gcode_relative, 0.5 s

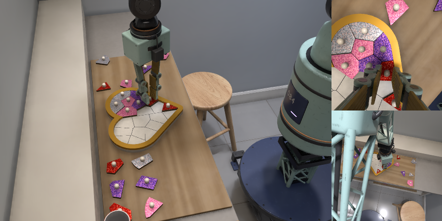R 650 -70 55, 0 0 -100, -88 -47 0, 24. Base. Camera 772 752 783, -15 -70 -70, -98 22 -1

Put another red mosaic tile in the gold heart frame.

G91 G1 X0.3 Y0.9 Z17.5 A0.0 B0.0 C0.5 S24.0
